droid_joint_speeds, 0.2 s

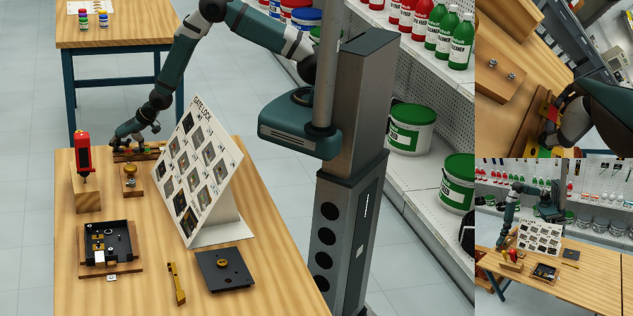R joints -25 57 100 -15 -13, 594 253 12, 8 -11 -99, 82 57 0, 20, tips 17 22 106, 17 71 107, 6 44 74. Torso joints 695. Base. Camera -788 1656 1080, 49 -73 -48, -82 -57 3

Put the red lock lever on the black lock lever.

[0.00, 0.00, 0.00, 0.00, 0.00, 0.83, -0.002, 0.007, 0.000, -0.002, -0.017, 0.000, 0.000, 0.000, 0.000, 0.000, 0.000, 0.000, 0.00]
